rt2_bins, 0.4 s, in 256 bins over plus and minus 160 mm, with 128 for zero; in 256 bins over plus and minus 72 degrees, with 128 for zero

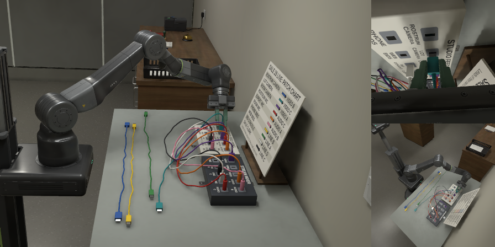R 691 203 936, 0 -61 -80, 100 1 -1, 20. Base. Camera 369 -1478 1664, 9 91 -39, 100 -8 6

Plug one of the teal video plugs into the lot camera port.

0 128 127 117 128 127 128 255 128 128 128
